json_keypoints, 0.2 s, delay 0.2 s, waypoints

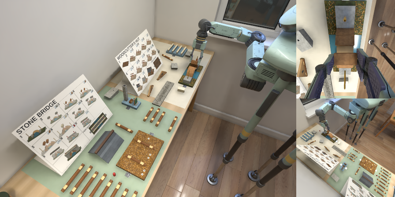R 633 -59 118, -6 21 -98, -96 -29 0, 47. Base. Camera 102 983 887, 48 -50 -72, -72 -69 0
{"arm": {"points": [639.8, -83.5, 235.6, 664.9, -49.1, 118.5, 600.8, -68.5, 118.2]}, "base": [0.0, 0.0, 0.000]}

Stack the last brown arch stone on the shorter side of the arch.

{"arm": {"points": [641.0, -83.3, 220.7, 661.7, -50.6, 103.5, 606.0, -67.4, 103.4]}}
